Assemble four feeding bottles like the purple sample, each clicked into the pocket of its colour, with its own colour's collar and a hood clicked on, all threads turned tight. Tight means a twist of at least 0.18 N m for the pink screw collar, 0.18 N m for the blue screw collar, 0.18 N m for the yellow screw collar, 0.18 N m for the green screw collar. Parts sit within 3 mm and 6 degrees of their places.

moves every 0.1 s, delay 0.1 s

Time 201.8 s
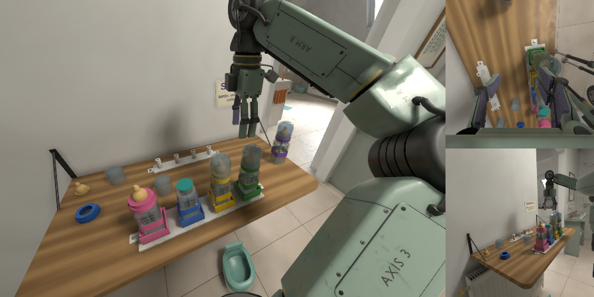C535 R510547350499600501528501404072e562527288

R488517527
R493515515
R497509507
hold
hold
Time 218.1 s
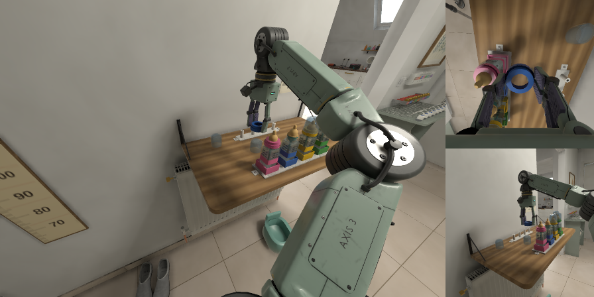C535 R537555374500600500442500581053e561536298

R541479493502469499500e503483482
R543484491503469499500e508491482
R543489491503469499500e511498484
R538496493502473499500e509500488
R531503495500478499500e506500493
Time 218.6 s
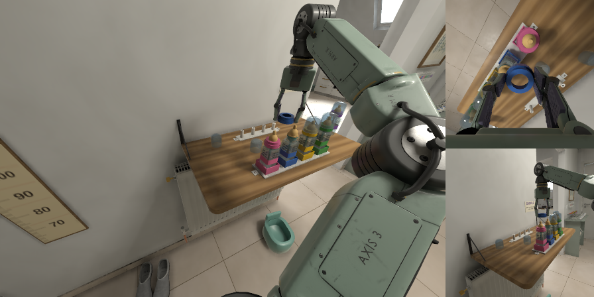C535 R559548370499600504407498537053e565531289

R519514497497486499500
R509523499496493499500
R502525500
R500521500
R500511500
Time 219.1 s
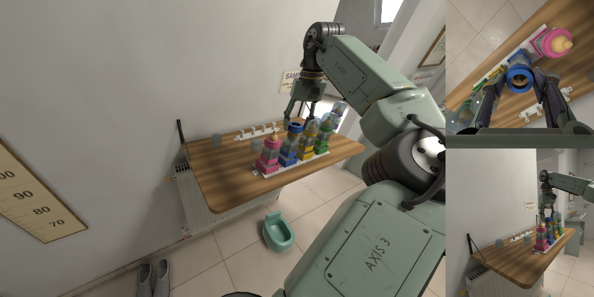C535 R564558369500600500403500524053e569536287

R500504500
hold
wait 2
R500501500
R500502500
R500504500
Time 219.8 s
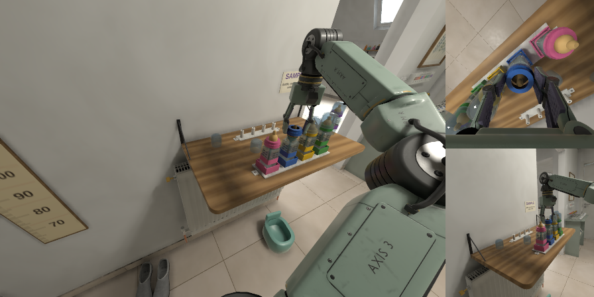C535 R564559369500600500403500525053e570537287

R500505500
R500505500
R500505500
R500506500
R500506501
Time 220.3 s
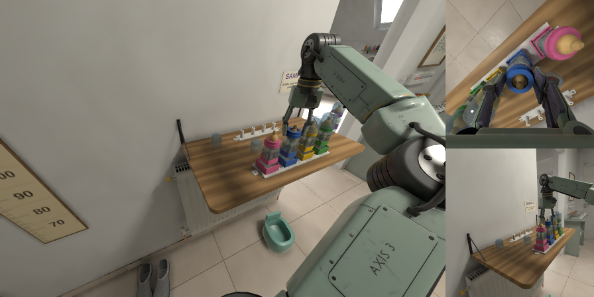C535 R564562369500600500403500525053e571538286

R500505501
R500503500
hold
hold
R499501500499507500494
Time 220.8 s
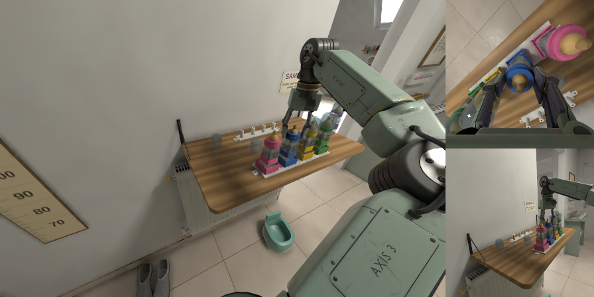C535 R564564369500600500403500525053e572539286

R500501500499524500500
R500501500500539500500
R500502500500545500500
R500502500500545500500
R500502500500546500500
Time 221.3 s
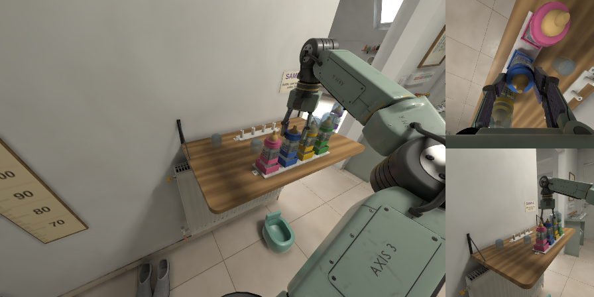C535 R564564369500600500433500575053e570536285

R500502500500546500500
R500502500500545500500
R500502500500545500500
R500502500500545500500
R500501500500545500500
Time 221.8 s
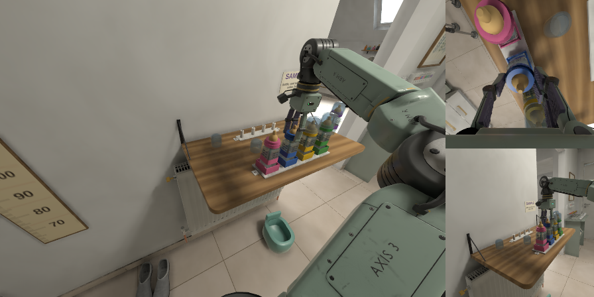C535 R564564369500600500513500599053e569532284

R500502500500546500500
R500502500500546500500
R500501500500546500500
R500501500500546500500
R500502501500546500500
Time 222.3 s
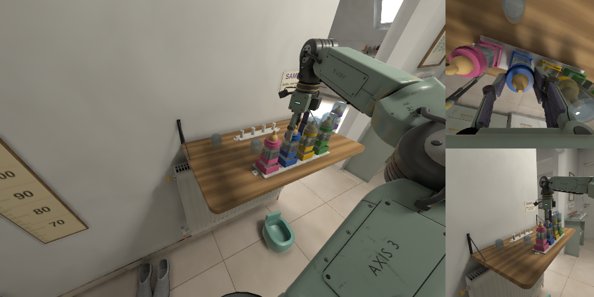C535 R564564369500600500584500554053e567529282

R500502501500545500500
R500502501500546500500
R500501500500545500500
R500501500500545501500
R500501500500546501500
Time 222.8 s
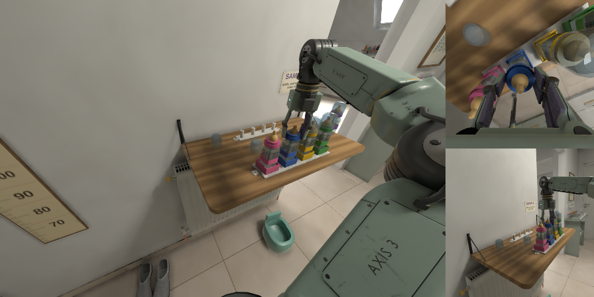C535 R564564369500600500596500472053e567529282

R500502501500547500500
R500502501500545500500
R500502501500546500500
R500501500500546500500
R501501501500546500500
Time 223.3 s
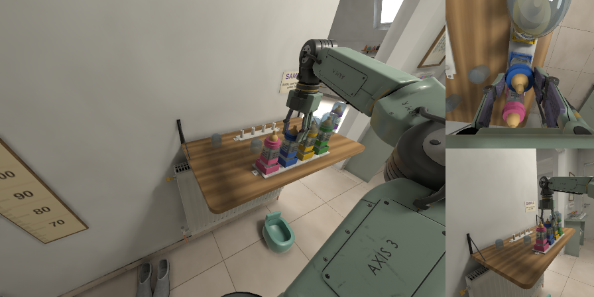C535 R564565369500600500539500408053e567529283

R501501501500545500500
R500501500500546500500
R500502500500545500500
R501502500500546500500
R501502500500545500500
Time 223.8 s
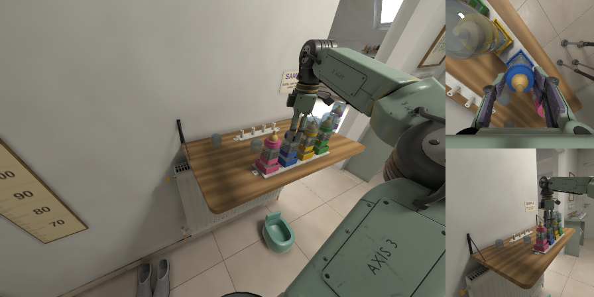C535 R564565369500600500456500410053e567529283

R501501500500545500500
R500502500500542500500
R500501501500524500500
hold
R500501500501501500500
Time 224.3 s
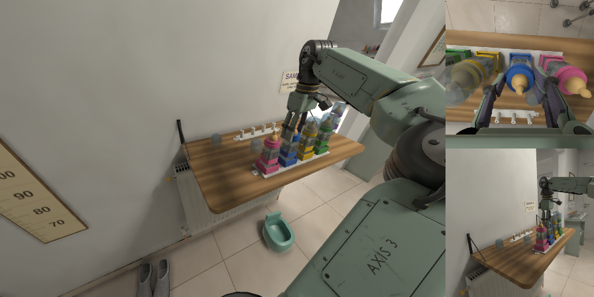C535 R564565370500600500411500455053e567529283

hold
hold
R500501501500500500513e503505502
hold
hold
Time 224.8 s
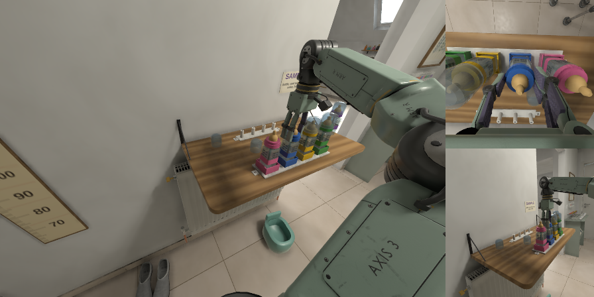C535 R564565370500600500410500456057e568530283

hold
R500500500500495500500
R500500500500476500500
R500500500500457500500
R500500500500450500500
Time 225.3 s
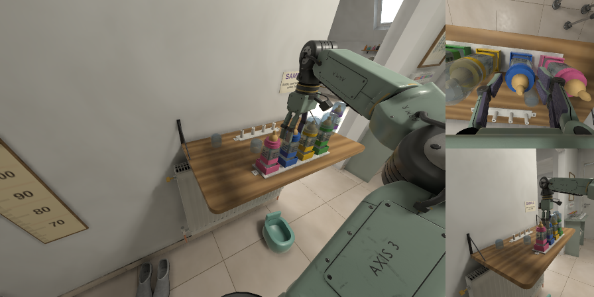C535 R564565369500600500424500435066e569532283

R500501500500449500500
R500500500500448499500
R500500500500450499500
R500500500500449500500
R500500500500449500500
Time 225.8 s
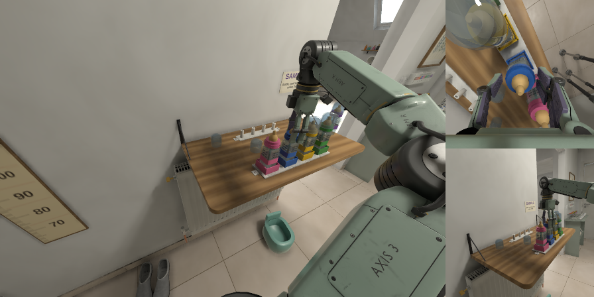C535 R564565369500600500511500401066e571537285

R500500500500450500500
R500500500500449500500
R500501500500449500500
R500501500500449499500
R500500500500449499500
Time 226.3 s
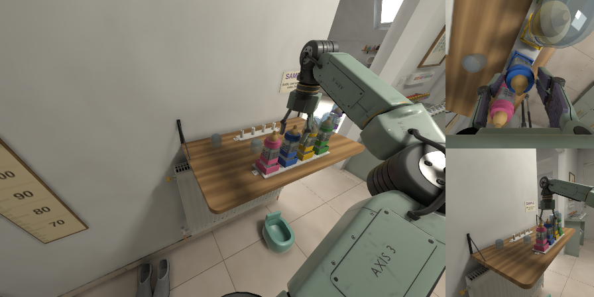C535 R565565369500600500588500453066e573541287

R500500500500448500500
R500500500500448500500
R500500500500449500500
R500500500500448500500
R500500500500450499500
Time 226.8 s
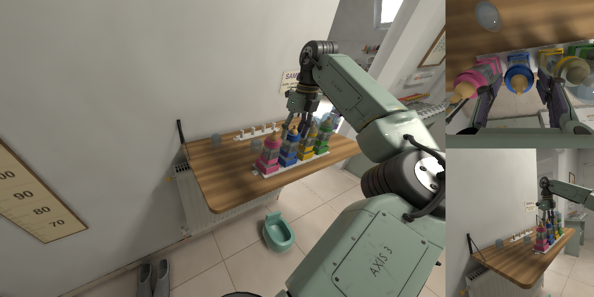C535 R564565369500600501588500547066e573545289

R500500500500449499500e500500501
R500500500500448500500
R500500500500449500500e499497501
R500501500500449500500
R500500500500448500500e500500500
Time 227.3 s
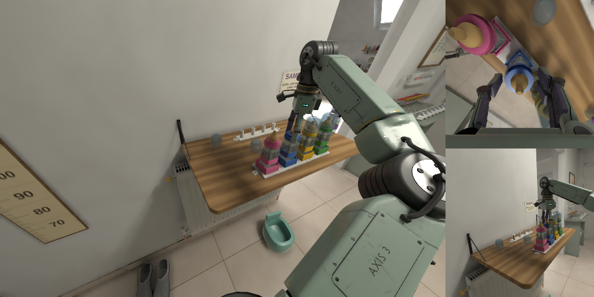C535 R564565369500600501512499599066e573545289

R500500500500448500500
R500500500500449499500e499498500
R500500500500448499500
R500499500500449500500e499498500
R500500500500453500500
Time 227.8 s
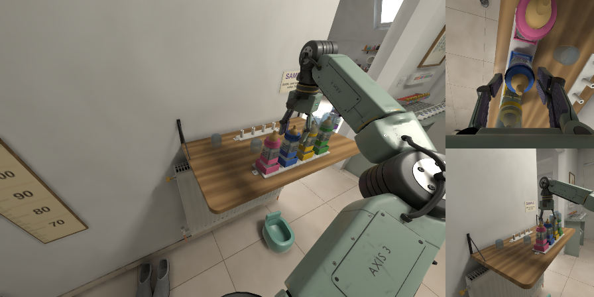C535 R565565369500600500424500565066e573544289

R500500500500473500500
R500500500500491500500
hold
hold
R500500500500500500493
hold
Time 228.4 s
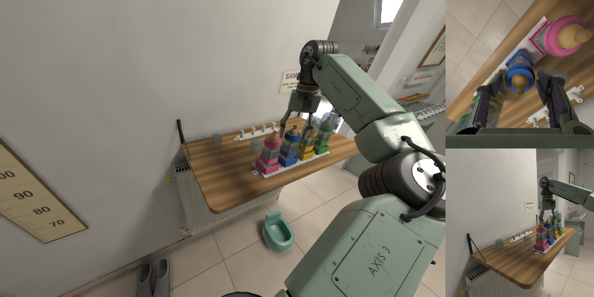C535 R565565369500600501407500536066e573545289

R499500499500500500482
hold
R500500500
hold
hold
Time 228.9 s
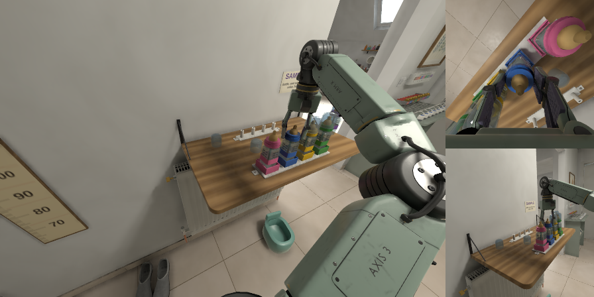C535 R564565369500600501406500535052e573545289

hold
R500501500500505500500
R500501500500522500500
R500502500500539500500
R500502500500545500500
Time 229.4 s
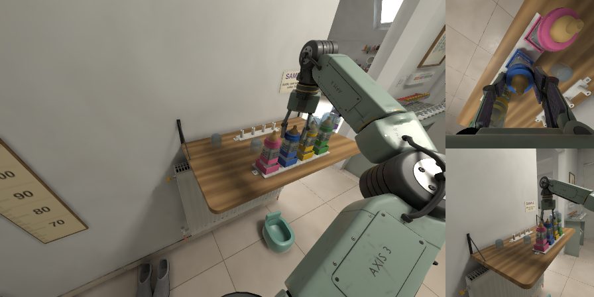C535 R564565369500600501422500563052e573544288

R500502500500547500500
R500502500500547500500
R500502500500548500500
R500502500500548501500
R500501500500547501500
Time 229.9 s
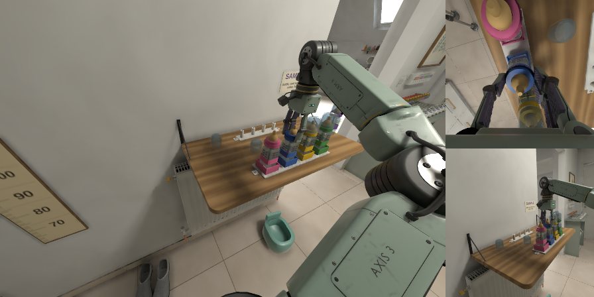C535 R564565369500600500501500600052e572541287

R500501500500547501500
R500502500500548501500
R500502500500547500500
R500502500500548500500
R500502500500548500500
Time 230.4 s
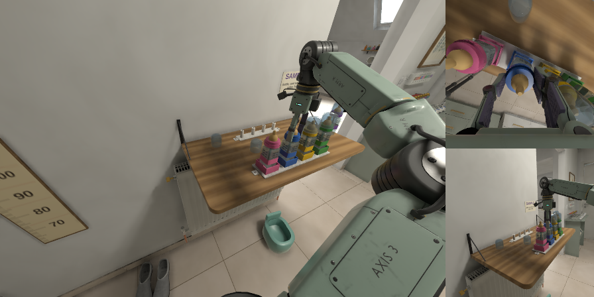C535 R564565369500600500578500562052e571537285

R500502500500547500500
R500502500501547500500
R500502500501547500500
R500501500500547500500
R500502501500547500500
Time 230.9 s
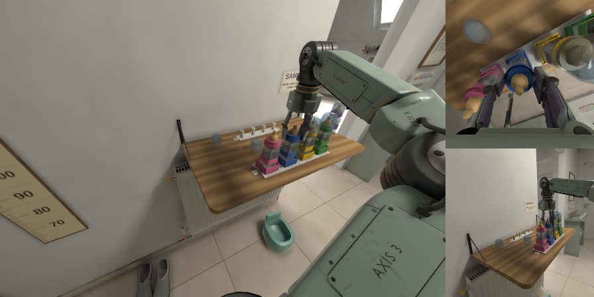C535 R564565369500600501597500477052e569532283

R500502501499547500500
R500502501499547500500
R500502501500548500500
R500502501500548500500
R500502500500547500500
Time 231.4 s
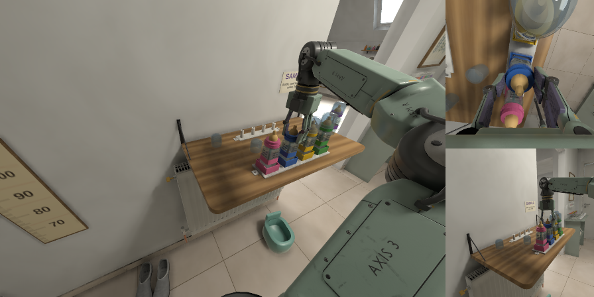C535 R564566369501600500544500410052e567529282

R500502500500547500500
R501501501500540500500
R502501500499534500504
R501501500500531501500
R500501500500529501500
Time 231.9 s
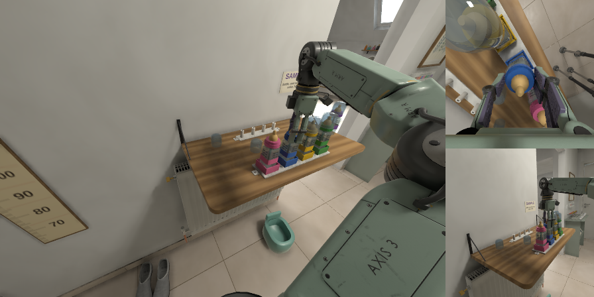C535 R565566369500600500476500403053e567529282

R499501501500529500500
R498501501500528500500
R498501502500519500500
hold
hold
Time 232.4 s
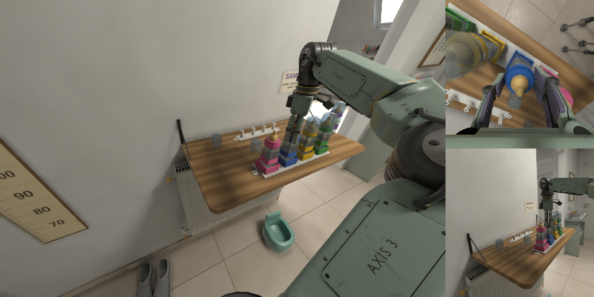C535 R565566369500600499444499417053e567529283

R500500500500500500518
hold
hold
hold
hold
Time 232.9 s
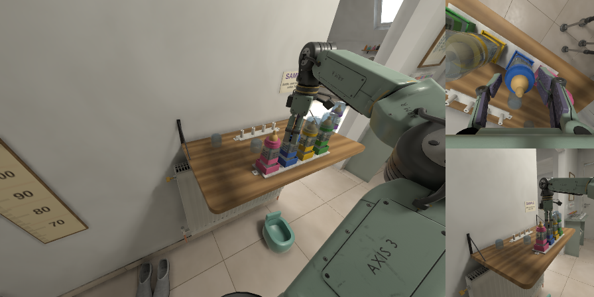C535 R565566369500600499444499417071e567529283

hold
R500499500
R500491501501502501500e501503503
R500482501e499504506
R500476500500501500500e495502509
R499474501e492500511
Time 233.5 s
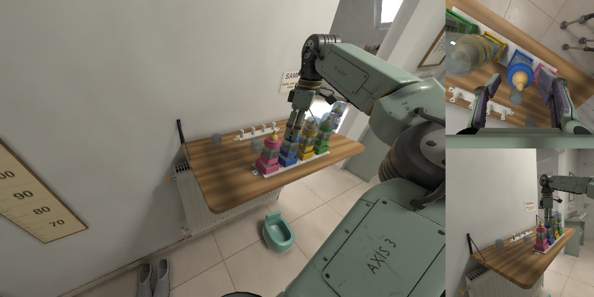C535 R565559369499600500442500419071e566530285

R494484506e492500512
R488500512500500500503
R481514521
R474521528500501500506
R468527531
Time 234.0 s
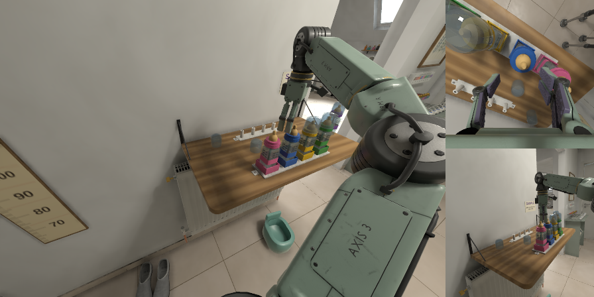C535 R557560378499600500441499419078e561532294

R465532531501500500500
R467530528501499500500
R468528525
R478522517
R487517510
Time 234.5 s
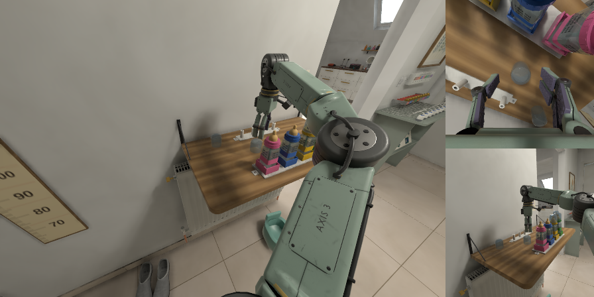C535 R540576392499600500442500419078e555540306

R496509504
hold
R500500500
hold
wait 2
R499508499500499499497
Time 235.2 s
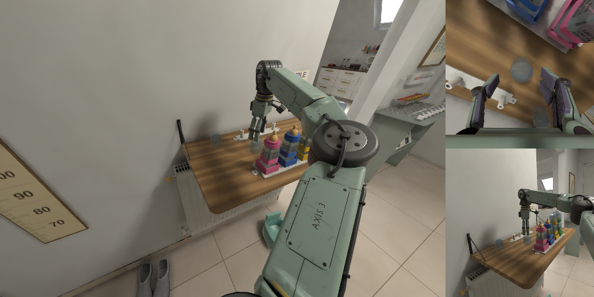C535 R539578393499600501442500419077e554541307

R499517498500498499495
R500524498
R499526498499499500500
R499522499
R500516500
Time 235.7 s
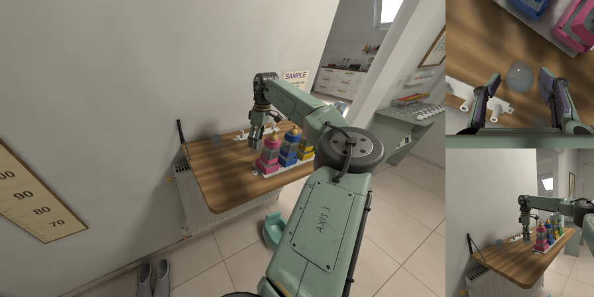C535 R538590392500600500444500417072e558545306

R501510500
R500505500500500500497
hold
hold
R500500500500500500483
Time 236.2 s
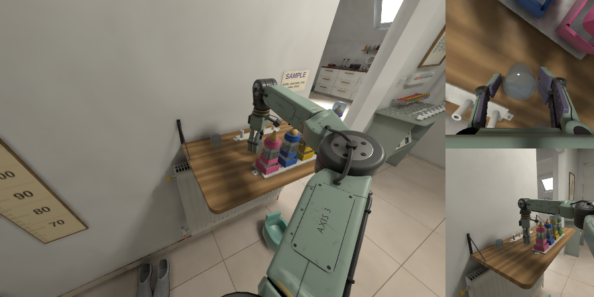C535 R538592392500600500444500417069e559546306

hold
hold
hold
hold
hold
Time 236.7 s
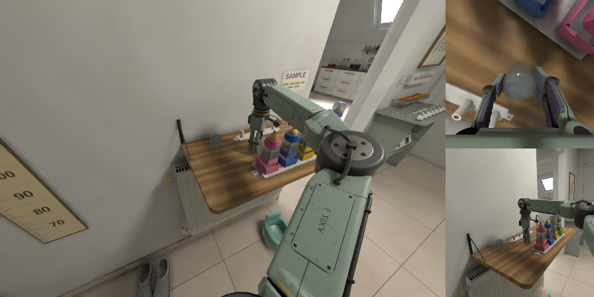C535 R538592392500600500444500417053e559546306

R501489499
R503476497
R509463490
R516455482
R521448478500501500500
R522446478
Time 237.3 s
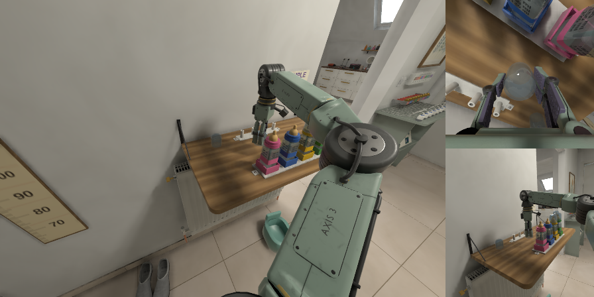C535 R543575387500600500444500417053e559537300

R522446478
R522448477501500500500e498484488
R522457479505500500500e508492484
R523467481508500500500e515496478
R524484483e516499479
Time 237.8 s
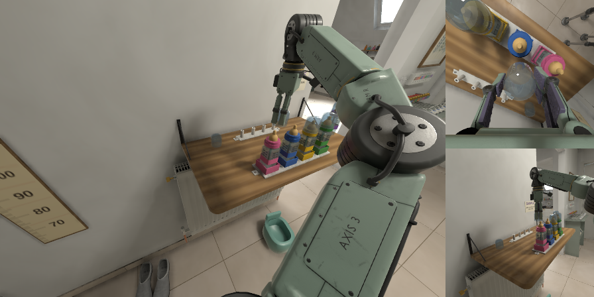C535 R555548375500600506443505418053e561529291

R524497484
R517512490495499500500
R509521496492500500500
R503524500493500499500
R500521500
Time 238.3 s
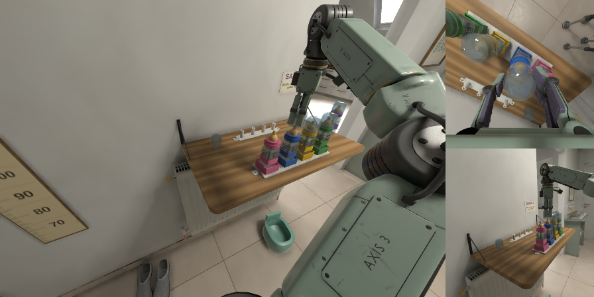C535 R564551369500600501443501418053e566532288

R500513500
R500504500
hold
hold
hold
hold
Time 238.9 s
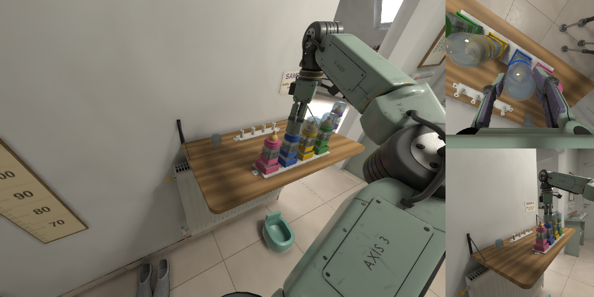C535 R564556369501600500444500417053e567533288

R501501500
R501502500500500501500
R501503500
R500504500
R500504500
R500504500
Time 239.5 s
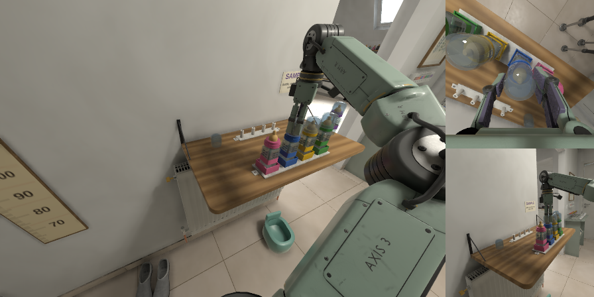C535 R565557369500600500444500417053e568534287

hold
hold
hold
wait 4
R499502500
R499505500
